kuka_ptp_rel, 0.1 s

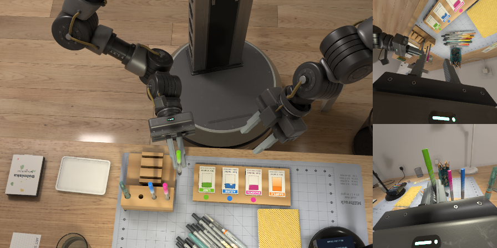R joints 13 37 -68 102 63 -16 -153, 545 -275 175, 100 0 -1, 0 -100 0, 9. L joints 93 6 -106 87 -40 -1 98, 558 -108 279, 15 -55 -82, 97 26 0, 44. Torso joints 824. Camera 887 -320 1221, -39 7 -92, 20 98 -1

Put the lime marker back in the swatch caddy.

R: PTP_REL {A1 -0.94, A2 0.69, A3 1.55, A4 -0.04, A5 1.82, A6 -0.91, A7 -0.08}
R: GRIP(0.0)
